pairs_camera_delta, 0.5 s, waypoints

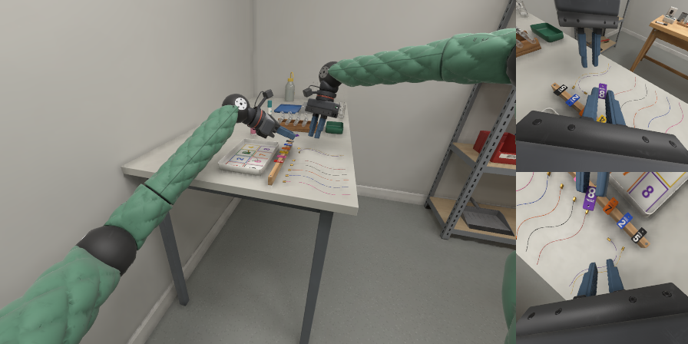R 210 -141 848, -22 93 28, -64 -36 68, 18. L 111 -128 784, 86 32 39, 21 49 -85, 14. Camera 343, 0 -88 -47

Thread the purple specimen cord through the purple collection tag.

R: position x=-32 y=+10 z=+5 rotation rx=+6.1 ry=-14.1 rz=-13.3 | L: position x=-49 y=+18 z=-27 rotation rx=+1.5 ry=+0.1 rz=-4.0 grip=-4
